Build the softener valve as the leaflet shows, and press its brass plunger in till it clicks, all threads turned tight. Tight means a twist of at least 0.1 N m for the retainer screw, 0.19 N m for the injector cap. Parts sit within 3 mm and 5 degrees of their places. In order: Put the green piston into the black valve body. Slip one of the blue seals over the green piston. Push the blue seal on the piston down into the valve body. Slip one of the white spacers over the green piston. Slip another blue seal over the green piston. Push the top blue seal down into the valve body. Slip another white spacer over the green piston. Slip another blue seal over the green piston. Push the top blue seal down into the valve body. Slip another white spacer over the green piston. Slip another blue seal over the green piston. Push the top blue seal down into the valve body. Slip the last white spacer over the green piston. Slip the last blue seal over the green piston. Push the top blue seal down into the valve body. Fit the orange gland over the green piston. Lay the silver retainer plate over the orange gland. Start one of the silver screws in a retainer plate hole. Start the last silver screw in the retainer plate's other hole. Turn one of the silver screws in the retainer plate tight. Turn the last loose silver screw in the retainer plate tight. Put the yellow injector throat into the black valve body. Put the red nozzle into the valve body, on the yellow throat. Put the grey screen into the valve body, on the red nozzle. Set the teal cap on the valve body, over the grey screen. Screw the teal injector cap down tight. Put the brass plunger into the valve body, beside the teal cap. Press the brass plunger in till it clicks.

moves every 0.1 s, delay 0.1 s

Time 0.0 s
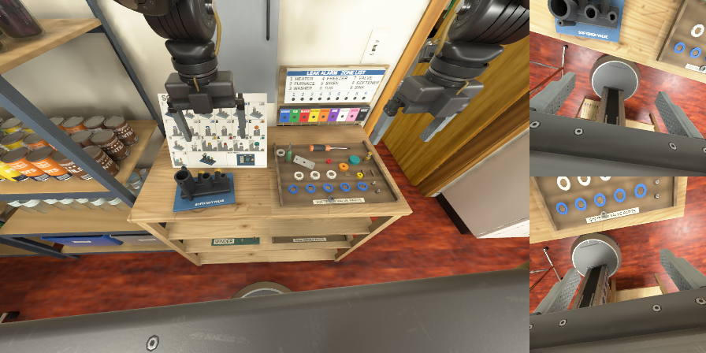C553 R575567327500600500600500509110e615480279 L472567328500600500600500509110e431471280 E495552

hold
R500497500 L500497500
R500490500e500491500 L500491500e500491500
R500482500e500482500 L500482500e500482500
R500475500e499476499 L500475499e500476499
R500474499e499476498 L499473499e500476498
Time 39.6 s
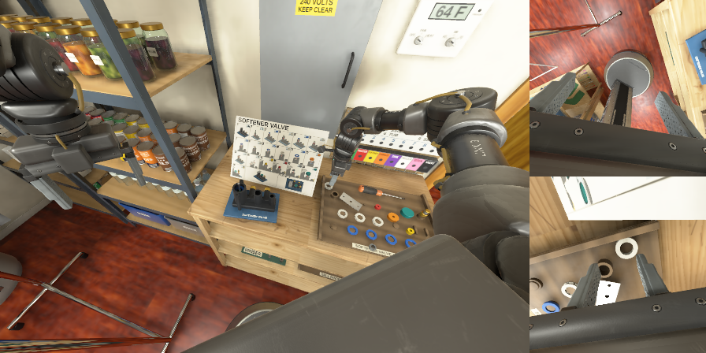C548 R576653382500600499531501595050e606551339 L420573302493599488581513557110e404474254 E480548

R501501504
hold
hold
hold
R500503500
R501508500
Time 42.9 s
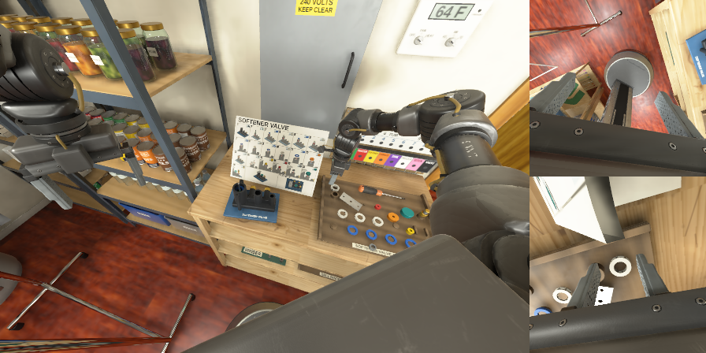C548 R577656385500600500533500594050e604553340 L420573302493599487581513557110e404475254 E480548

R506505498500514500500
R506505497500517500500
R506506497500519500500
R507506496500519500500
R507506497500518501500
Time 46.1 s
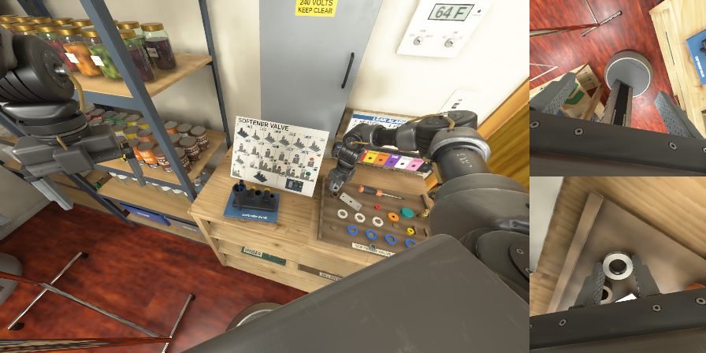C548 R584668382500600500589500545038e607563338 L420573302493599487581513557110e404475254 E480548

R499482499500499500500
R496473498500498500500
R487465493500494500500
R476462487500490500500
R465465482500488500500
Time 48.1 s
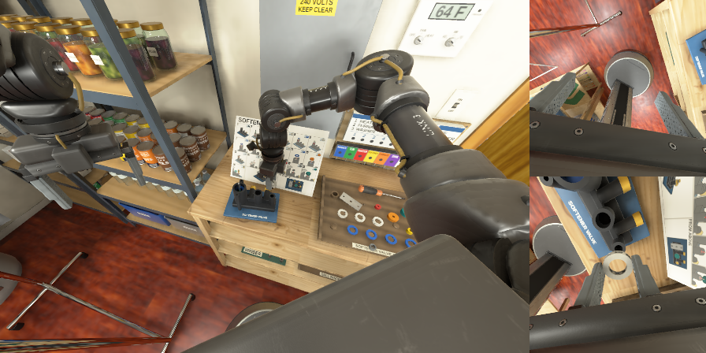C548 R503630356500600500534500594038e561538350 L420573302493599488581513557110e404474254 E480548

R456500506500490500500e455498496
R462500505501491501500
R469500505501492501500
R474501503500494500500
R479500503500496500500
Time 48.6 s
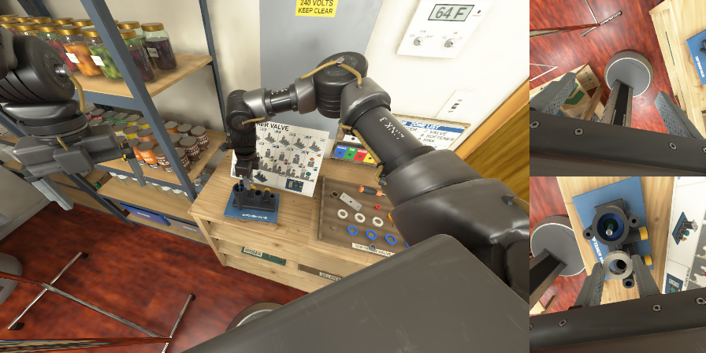C548 R483631359500600500518500598038e539539348 L420573302493599487581513557110e404475254 E480548

R483501502500497500500
R486504502
R487507502
R491510501
R496513501
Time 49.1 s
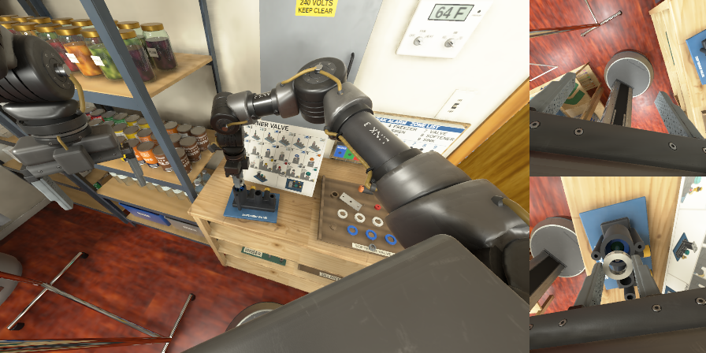C548 R474633360501600499514500599038e529541346 L420573302493599487581513557110e404475254 E480548

R499515500
R500514500
R500511500
R500507500
R500503500
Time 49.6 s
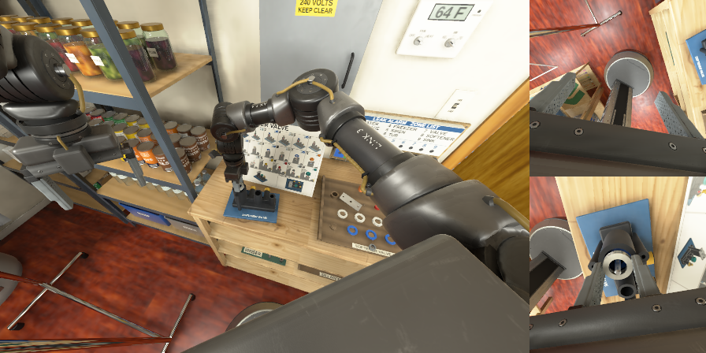C548 R473639360501600500514500599038e527545345 L420573302493599487581513557110e404475254 E480548

hold
R500500500
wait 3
R500501500
R500502500
R500503500
R500503500
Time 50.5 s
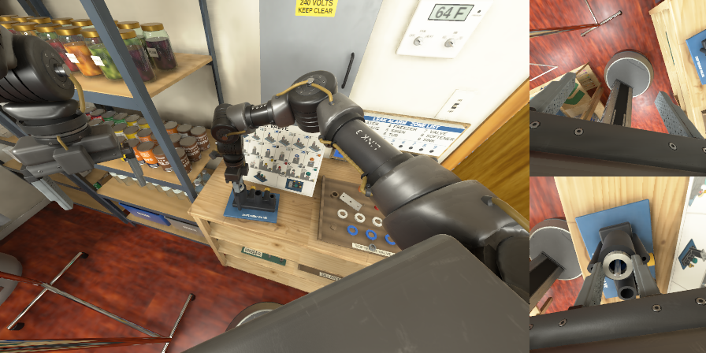C548 R473640360500600500514500599038e527546346 L420573302493599487581513557110e404475254 E480548

R500503499
hold
hold
hold
R500500500500500500510
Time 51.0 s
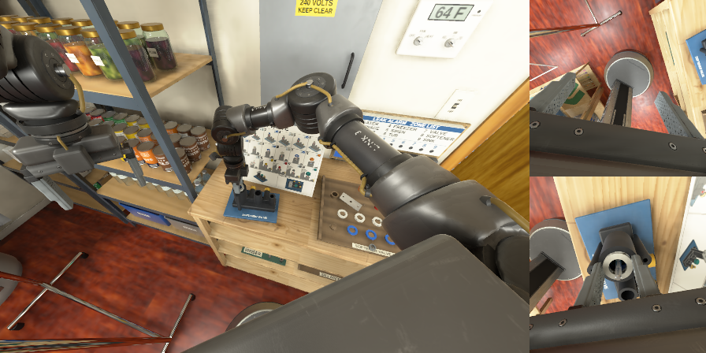C548 R473641360500600500514500599038e527547346 L420573302493599487581513557110e404475254 E480548

hold
hold
hold
R501498500
R501495500
R500488501
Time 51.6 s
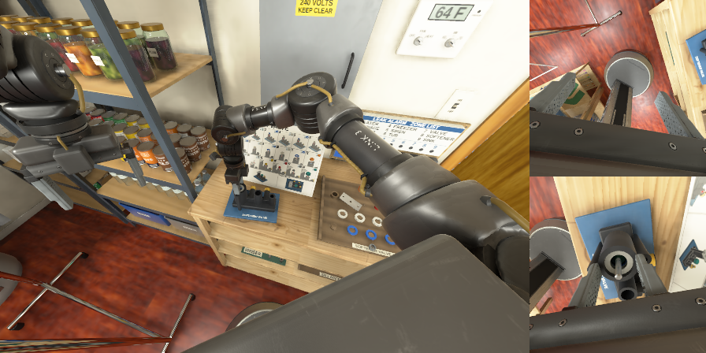C548 R473641360500600500514500599048e527547346 L420573302493599487581513557110e404475254 E480548

R500480500
R508476498e510479501
R522477496
R537483495
R549492494
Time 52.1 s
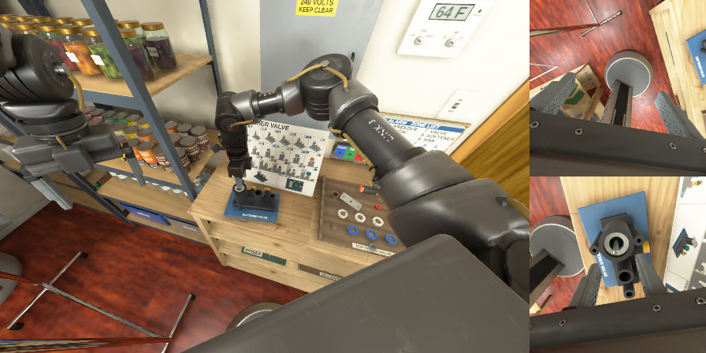C548 R479631359500600500514500599048e533539347 L420573302494599487581512557110e404475254 E480548

R555500493
R556503492
R554502492
R554502492e553497499
R554503491e552498496
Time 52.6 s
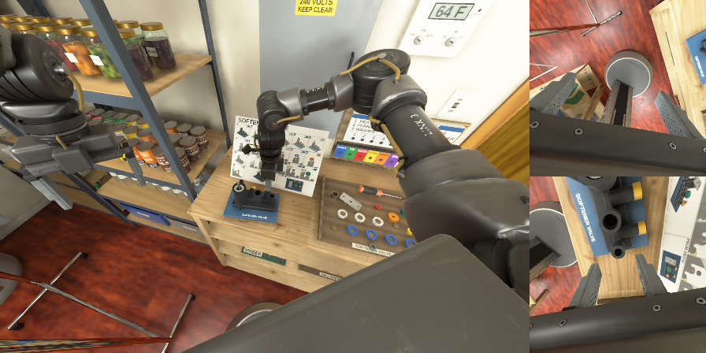C548 R507630356500600500514500599048e559538350 L420573302493599487581513557110e404475254 E480548

R553505489500500500500e551500493
R553508487
R553510486
R551513484
R549515481
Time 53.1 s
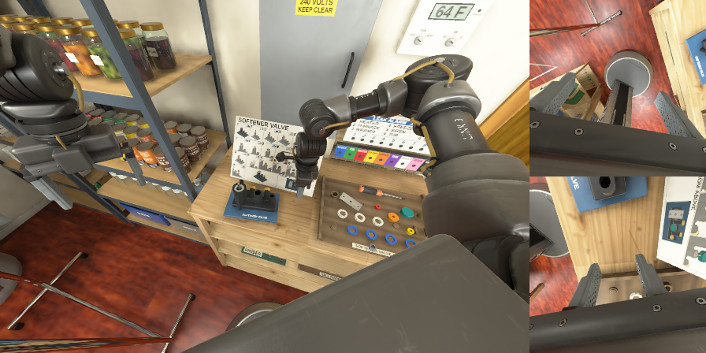C548 R534634350500600500514500599048e586539346 L420573302493599487581513557110e404475254 E480548

R548517479
R547518479
R547518479e542513476
R547519479e544512472
R546518479e542513469
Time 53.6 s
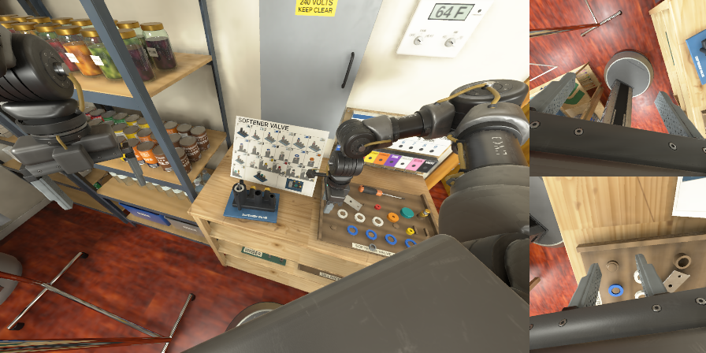C548 R559643339500600500514500599048e611546336 L420573302493599487581513557110e404475254 E480548

R544518479e541513466
R539516482e536514467
R535514484e531515466
R528510487
R522508490
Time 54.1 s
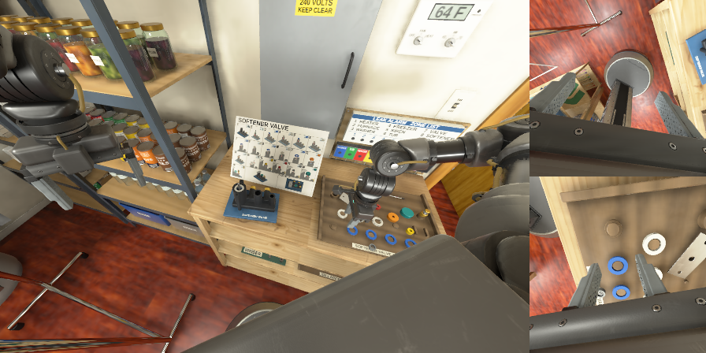C548 R580652330500600500514500599048e630553319 L420573302493599487581513557110e404475254 E480548

R516506493
R511505495
hold
R502501499
hold
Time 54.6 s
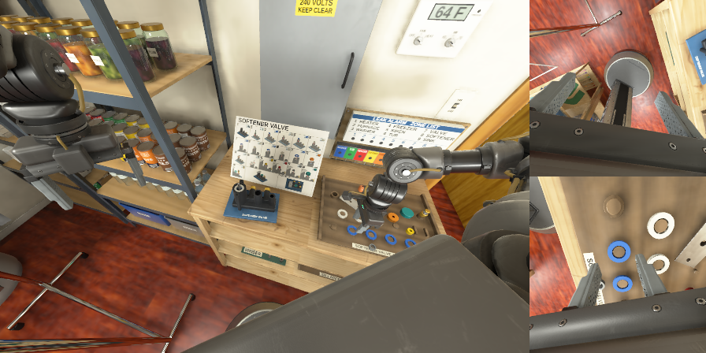C548 R586654327500600500514500599048e637555311 L420573302493599487581513557110e404475254 E480548

hold
hold
R500505500
R500511501
R501518501
R501522501
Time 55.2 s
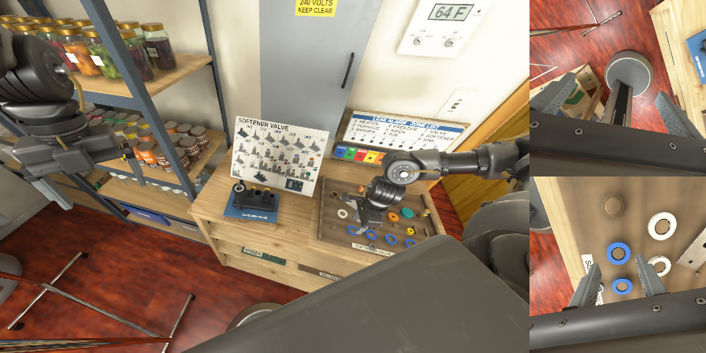C548 R586658327500600500514500599048e636556312 L420573302493599487581513557110e404475254 E480548

R501522500e497512503
R500517500e497509503
R500511500e497507502
R499507500e498503502
R500504499
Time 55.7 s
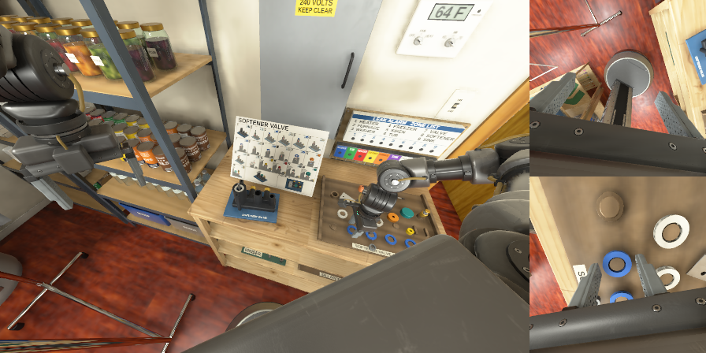C548 R587666327500600500514500599048e634560314 L420573302493599487581513557110e404474254 E480548

hold
hold
hold
R500499500500500500494
hold
hold
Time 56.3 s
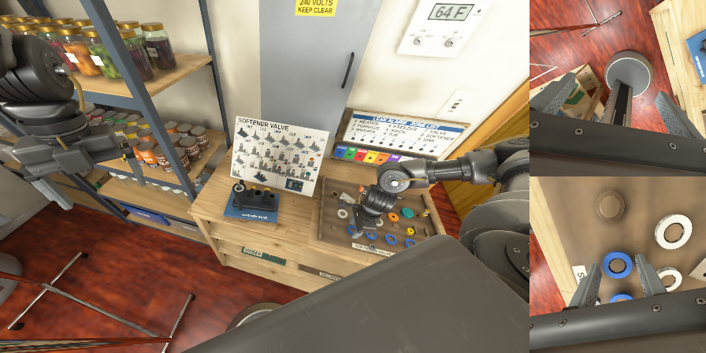C548 R587667327500600500514500599043e634561314 L420573302493599487581513557110e404475254 E480548

R499500500500500500494
hold
R500500500500500500494
hold
R500500500500500500494
R500498499
R500494499
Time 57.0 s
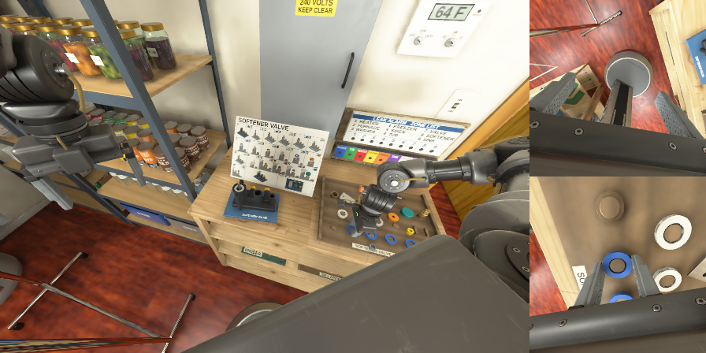C548 R587667327500600500514500599038e634561314 L420573302493599487581513557110e404475254 E480548

R499487500
R498478501
R491471504
R478466510
R466466515
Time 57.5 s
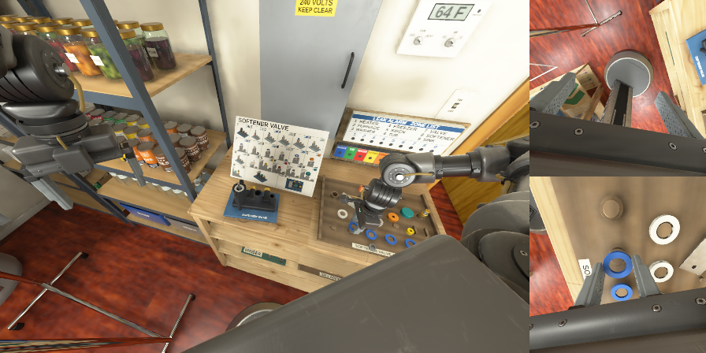C548 R585659328500600500514500599038e635558313 L420573302493599487581513557110e404475254 E480548

R457471520e467486539
R452477522e459486543
R450479522e456486540
R450481521e453487536
R449480522e450482533
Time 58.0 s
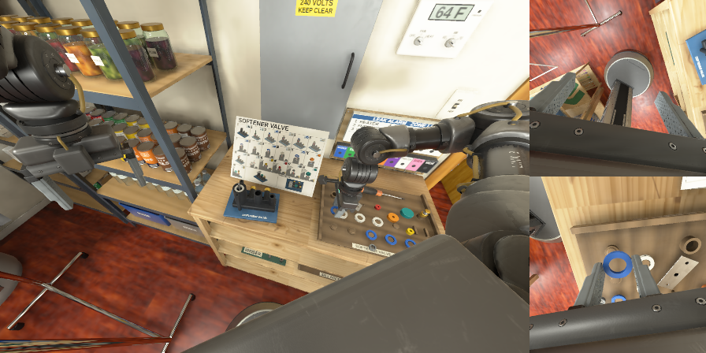C548 R564644337500600500514500599038e619551330 L420573302493599487581513557110e404475254 E480548

R449481522e449475529
R450482521
R448483520
R447486518
R446489516e445484514
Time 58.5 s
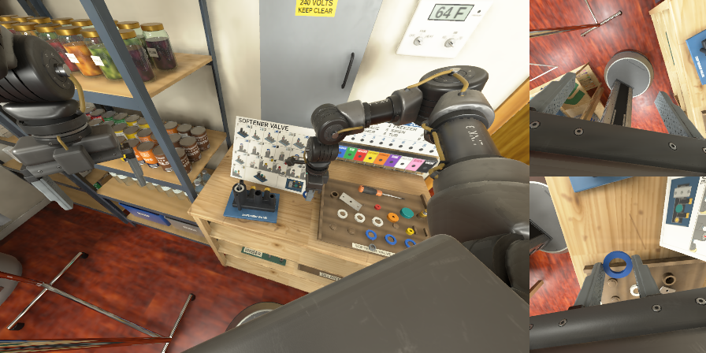C548 R537635348501600500514500599038e592542345 L420573302493599487581513557110e404475254 E480548

R445492514e444484511
R443494512e443490508
R443497509e444498505
R445499508e446501502
R448500508e449501499
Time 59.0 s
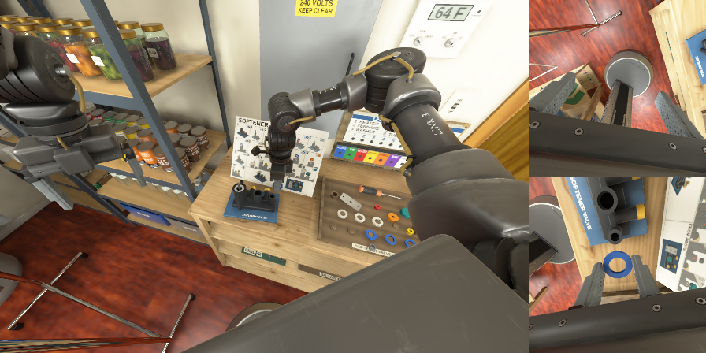C548 R509631355501600500514500599038e563537350 L420573302493599487581513557110e404475254 E480548

R454500507
R460500505
R465500504
R471500504
R477500504
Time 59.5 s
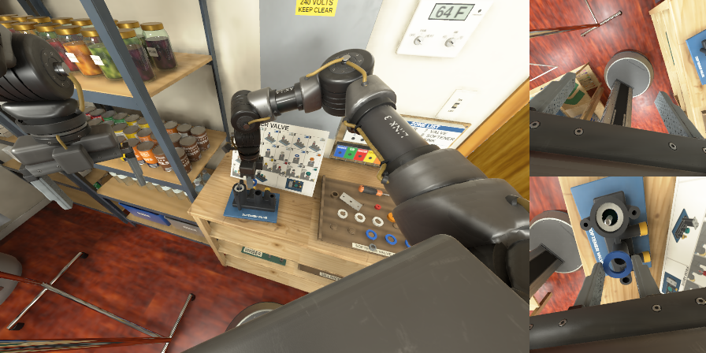C548 R485631358500600500514500599038e540538348 L420573302493599487581513557110e404475254 E480548

R482501503
R485503502
R486505502
R489508501
R493512501
